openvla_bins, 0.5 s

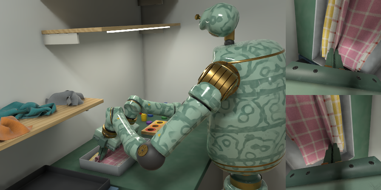R -108 225 1369, -33 85 40, -84 -46 29, 2. L -180 264 1225, -33 85 40, 84 46 -30, 2. Base. Camera 579, -5 -97 -24

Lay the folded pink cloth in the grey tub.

125 128 129 126 128 128 46 125 129 129 128 128 127 45 128 128 128
